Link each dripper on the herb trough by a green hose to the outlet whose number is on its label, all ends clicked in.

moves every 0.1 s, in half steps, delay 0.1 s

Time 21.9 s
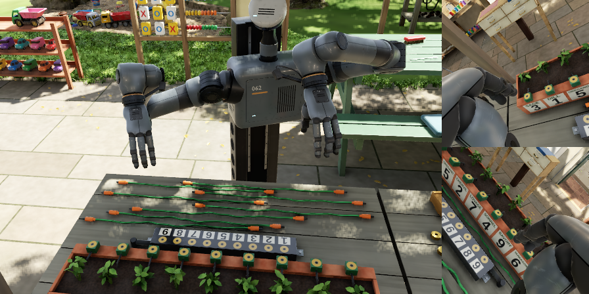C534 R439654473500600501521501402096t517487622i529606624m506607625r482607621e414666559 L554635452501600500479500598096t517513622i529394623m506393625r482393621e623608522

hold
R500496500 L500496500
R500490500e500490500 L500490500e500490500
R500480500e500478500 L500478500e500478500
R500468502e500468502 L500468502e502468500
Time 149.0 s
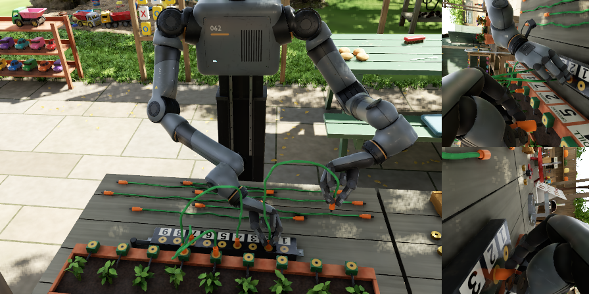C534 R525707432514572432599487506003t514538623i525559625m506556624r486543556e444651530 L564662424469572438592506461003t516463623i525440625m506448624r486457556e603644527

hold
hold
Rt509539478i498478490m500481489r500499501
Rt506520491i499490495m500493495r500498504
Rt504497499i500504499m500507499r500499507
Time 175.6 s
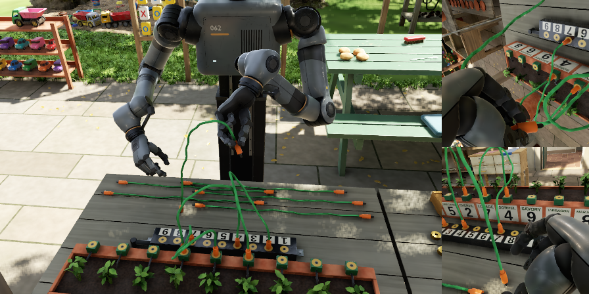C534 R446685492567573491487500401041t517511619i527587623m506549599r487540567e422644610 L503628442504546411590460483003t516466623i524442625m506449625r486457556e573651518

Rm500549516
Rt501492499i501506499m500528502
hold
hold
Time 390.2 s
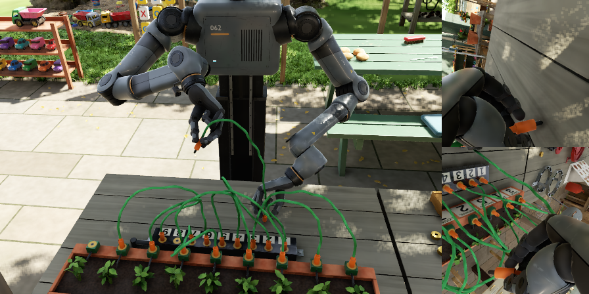C534 R481628445473547416592538492003t515537623i525560625m506554624r486543556e406629531 L526710462476580445594507468015t517470623i525437625m506438624r487460567e609647547

Lt500496500i500505500m500505500
Lt500496500i500501500m500505500
Lt500499500i500501500m500501500
Lt501490497i500505498m500504498r500500499
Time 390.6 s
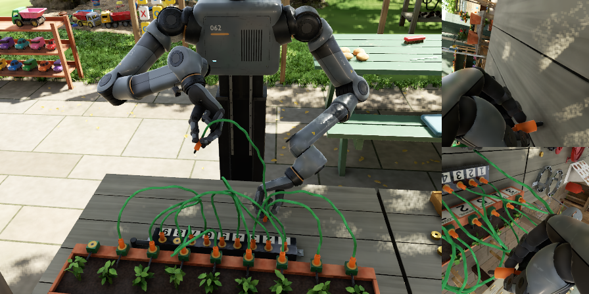C534 R481628445473547416592538492003t515537623i525560625m506554624r486543556e406629531 L526710462476580445594507468008t517467624i525441625m506443625r487460567e609647547

Lt502481493i499511496m500508495r500500497
Lt502478491i499512495m500510494
Lt502477491i499512496m500511495r500500497
Li499512496m500511495r500500497
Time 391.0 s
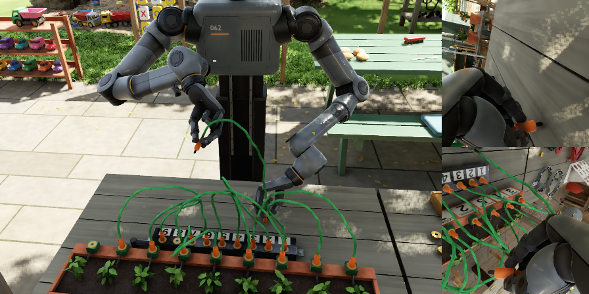C534 R481628445473547416592538492003t515537623i525560625m506554624r486543556e406629531 L526710462476580445594507468005t517465623i525442624m506444624r487460565e609647547

Lr500500497
Lt503477490i499513495r500500497
Lt503476490m500512494r500500497
Lt503475490i499513495
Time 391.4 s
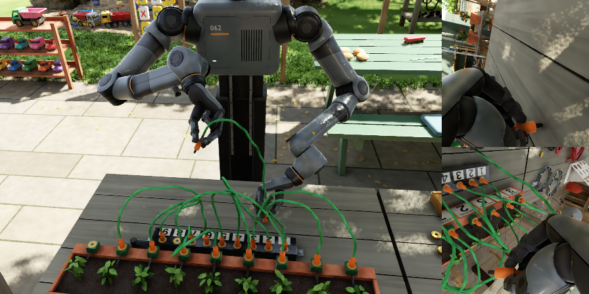C534 R481628445473547416592538492003t515537623i525560625m506554624r486543556e406629531 L526710462476580445594507468005t516465623i524442625m506444624r487460561e609647547

R476512496501500496500e490508522 L498486500r500499497
R440534491504502491500e472512555 L496464501498500501500i499514495
R409552486506504485500 L480452499496500501500
R395558484506504483500 L455454497494500501500m500513494r500499499
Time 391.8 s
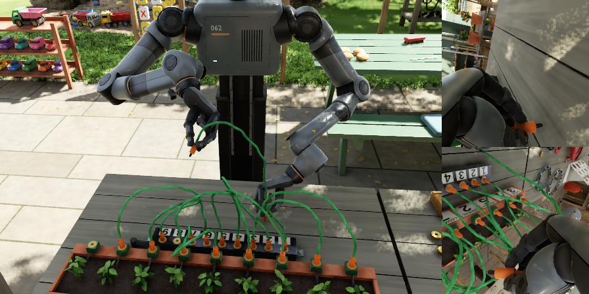C534 R476631444474549417593535492003t515538623i525560625m506554624r486543556e404631536 L526706462475580445594507468004t516464623i524443625m506444624r487459558e610647548

R389560483506504483500 L425462494494500501500
R389562481506506483500 L401470490495500503500e436538482
R390562479507506481500 L385480488495500503500t504474489r500499500
R390562479507506481500 L377482488493500502500
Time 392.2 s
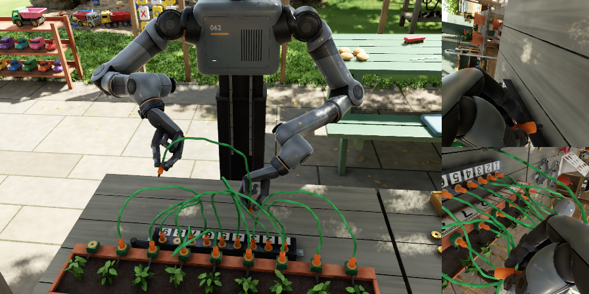C534 R453644441478556420597523490003t515538623i525560625m506554624r486543556e395629553 L511698461474577442594507467004t516465623i524443625m506445625r487458557e602651545

R389562481504506483500e484486533 L373482489493500502500
R391562483506506483500e491490520 L372482491493500502500
R391562483507504481500e496494507 L379486489493500502500
R393562482507504481500 L389490483493500502500
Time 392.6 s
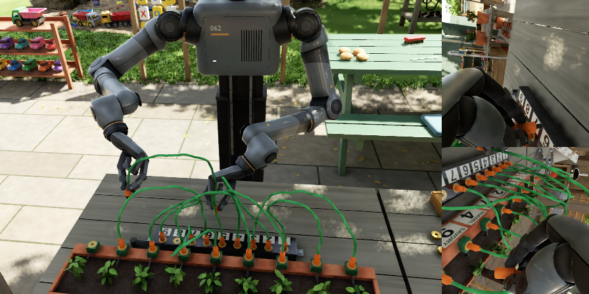C534 R429658437483562424599510486003t515538623i525560625m506554624r486543556e391626560 L484694458473574439594507467004t516465623i524443625m506445625r486457557e583658538

R402562478507506481500 L410500472e436492451
R416558471506506483500 L434508459495500503500e463478433
R440554467506504483500 L459516451493498502500e482470432
R463546464506504485500 L476522449493498502500e488468439
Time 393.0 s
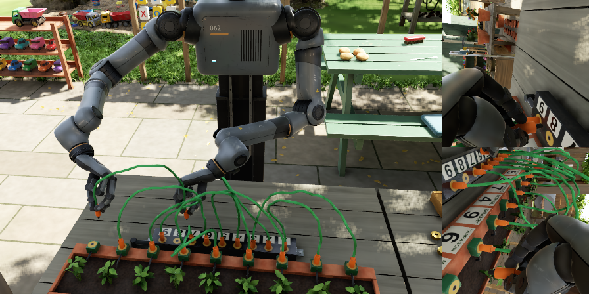C534 R408672432489568427598497483003t515538623i525560625m506554624r486543556e393628556 L464694452472571436594506467004t516465623i524443625m506445625r486457557e568657528

R482536471505504489500 L488520456
R493524480504502493500 L495514470498500501500
R497512489503502497500 L498506485
hold
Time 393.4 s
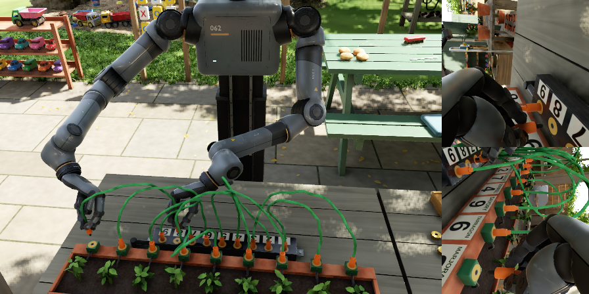C534 R403680425494571430597489481003t515538623i525560625m506554624r486543556e398631547 L460698443472569433594506467004t516465623i524443625m506445625r486457557e565651518

hold
R501498502500500500500
hold
R500500500
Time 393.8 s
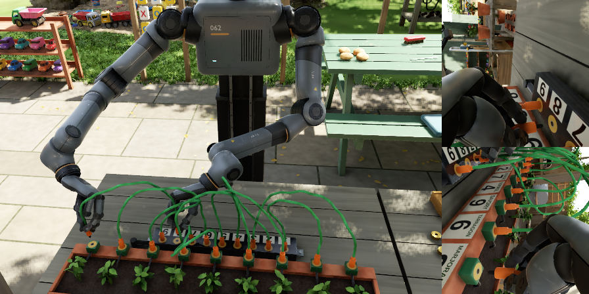C534 R403680425494571430597489480003t515538623i525560625m506554624r486543556e399631546 L460698442472569433594506467004t516465623i524443625m506445625r486457557e565651518

R500502498 L500502500
R501508494 L497508497
R502514492 L493514496
R502518492 L495516497
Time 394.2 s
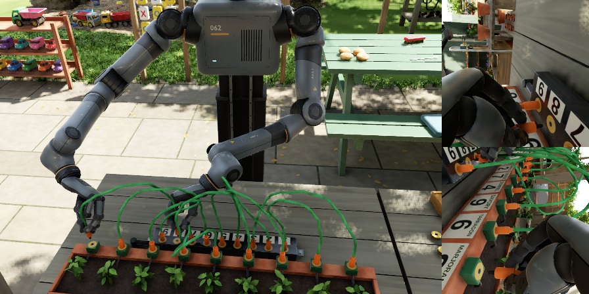C534 R403682424494571430597489480003t515538623i525560625m506554624r486543556e399631545 L459699442472569433594506467004t516465623i524443625m506445625r486457557e564651518

R502516492 L497514497
R501512496 L498512500
R500508500 L500508500
R500506502 L500508500
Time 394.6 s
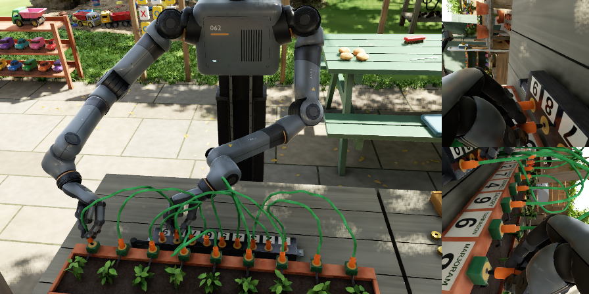C534 R403685423494571430597489480003t515538623i525560625m506554624r486543556e401632543 L459702441472569433594506467004t516465623i524443625m506445625r486457557e562650517

R500508500 L500508502
R500508500 L500508502
R500508502 L500510500
hold
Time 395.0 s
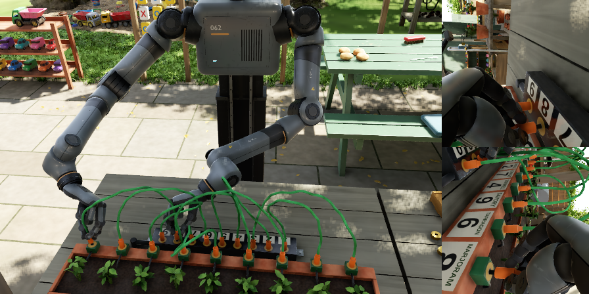C534 R403686423494571430597489480003t515538623i525560625m506554624r486543556e402633542 L459703441472568433594507467004t516465623i524443625m506445625r486457557e562650517

R498508500
hold
hold
R496514499t505531485i498482492m500486492 L503514497t504469486i499516493m500515492
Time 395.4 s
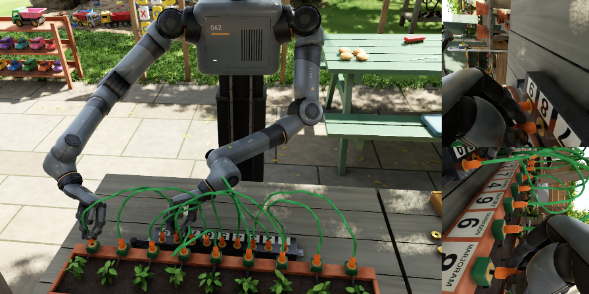C534 R403686423494571430597489480003t515538623i525560625m506554624r486543556e402633542 L458703441472568433594507467004t516465623i524443625m506445625r486457557e562650517

R494522499t508541476i498476489m500481488 L503522495t507459477i498522489m500521487
R490530498t508542475i498475489m500480488 L505528495502500499500t507458476i498523489
R486536497t508542475m500480488 L506532493
R484540496i498474488 L509540490t508458476m500522487
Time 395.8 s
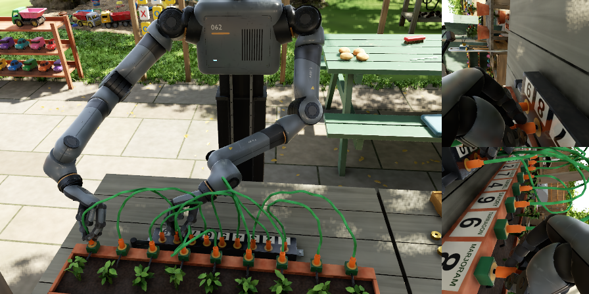C534 R403687423494570429597488480002t515539623i525561625m506554624r486543556e403633541 L459705441471568433594507467003t515464623i524444625m506445624r486457557e561650516

R483546496 L509546488
R481548495 L510546486
R479542495 L512542486
R484530496 L509530490
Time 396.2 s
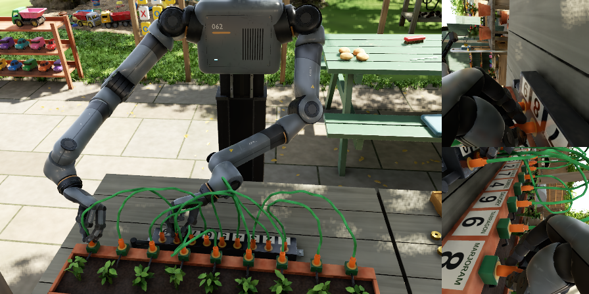C534 R403689423495570428597487481001t515541622i525562626m506555624r486543556e405633539 L459706441470567432594509467003t515463623i524443625m506444625r486457557e561649515

R493516496 L506516493
R499504498 L501504496i498524488
R502496499 L500496498
R502496499 L500498500
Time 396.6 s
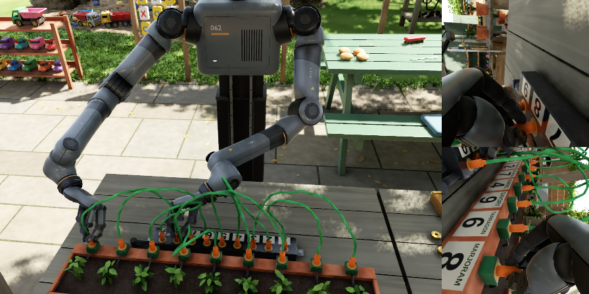C534 R403688423495571430597488480001t515540623i525562625m506554624r486543556e403634541 L459706441471569433594507467003t515463623i524443625m506444625r486457557e561650516

R500498500 L500500500
R500500500500500500500
hold
hold
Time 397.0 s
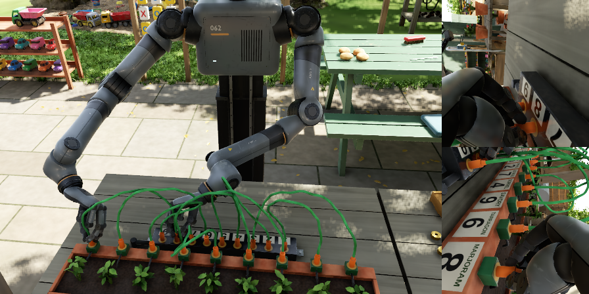C534 R403688423494572431597488480001t515540623i525562625m506554624r486543556e403634541 L459706441472569434594507467003t515463623i524443625m506444625r486457557e562650516

R500500498t508540476i498473488 L500502498t508459477i498524489
R500500500t506529485i498480492m500487492r500499502 L500502500t506469485i499516493m500515491r500501502
Rt503505497i500495497m500502498r500497506 Lt503492497i500501498m500500497r500501505
Rt502488501i501505499m500512500r500499506 L500502500500500500500t501509500i501490499m500489499r500502509
Rt502485501i501507500m500514501r500498508 Lt501512501i501489500m500488500r500502507
Rt501484501i501506500m500514501r500500507 Lt501513501i501489501m500488501r500501505
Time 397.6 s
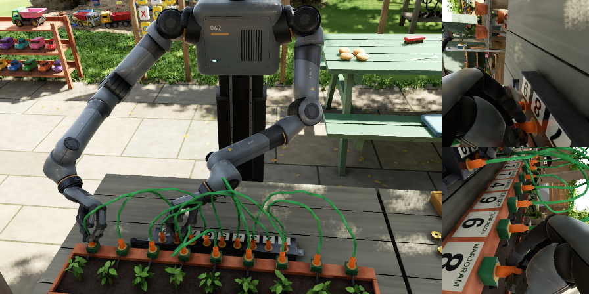C534 R403688423494572431597488480006t516537622i525563625m506558623r487541561e403633541 L459706441472569433594507467008t516465623i525440624m506441624r487459562e562650516

Rt500493500i500503500m500505500r500499507 Lt500506501i500495501m500495501
Lt500501500i500499500m500499500
Rt500502500m500498500 Li500501500m500502500
hold
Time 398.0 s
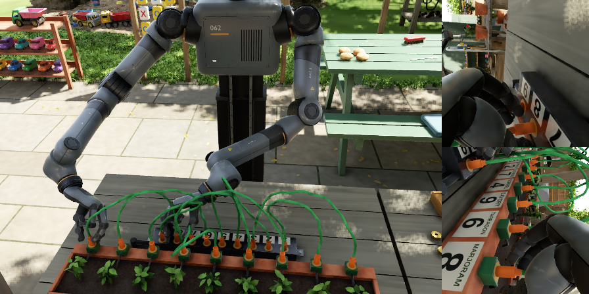C534 R403688423494572430597488480027t517525623i525569625m506569624r487540569e403634541 L459706441472569433594507467028t517475624i526431625m506431625r487460567e561650516

Ri500499500r500501500 L501498502i500501500m500501500
Rr500501499 L504496509
L507490520
Rr500500499 L513480538
Rr500500499 L522470553
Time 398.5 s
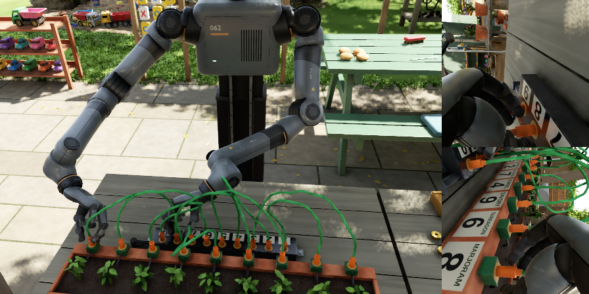C534 R403688423494572430597488480025t517526623i525568625m506568624r487541569e403634541 L459705443472569433594507467027t517475624i525432625m506432625r487460567e563651518

R502498507r500500499 L534460564
R503494513r500500499 L543452568e554526565
R503490521r500500499 L563450555498498500500e563518561
R505486528 L582452537496494499500
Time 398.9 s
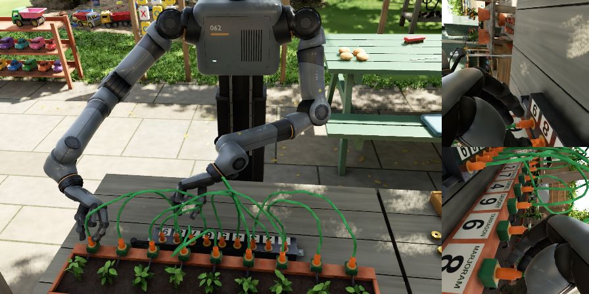C534 R403688424494572430597488480026t517526624i525568625m506568624r487540567e402634543 L466697456472569434594507467027t517475624i525432625m506432625r487460567e573657529

R507484537e476494546 L601456515496494499500
R510482542 L614460497494492499500
R512480550 L618464490494492499500
R513476555 L620464490494492499500
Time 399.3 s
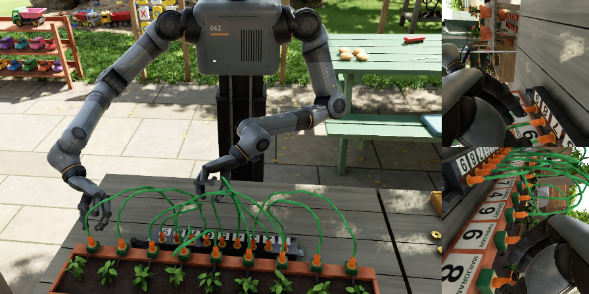C534 R405685432494572431597488480025t517526624i525568625m506568624r487540567e398633552 L486687461475567430596505471026t517475624i525432625m506432625r487460567e591656539

R512474561 L620464490494492499500
R513474563 L618464490494492499500e588444534
R515474563 L618464490494492499500e584436535
R515474563 L620462490494492499500e583424533
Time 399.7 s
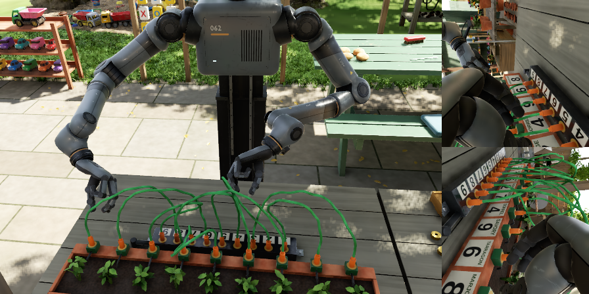C534 R407679445494572431597488480025t517526624i525568625m506568624r487540567e393630567 L512679459480564426597504477026t517475624i525432625m506432625r487460567e611645545

R513476563 L620464490494492499500e581410532
R513474563500498502500 L618464490494492499500e575396529
R511470563497498503500 L618464490494492499500e568380525
R508466560492500506500e496464567 L620462490494492499500e557362520
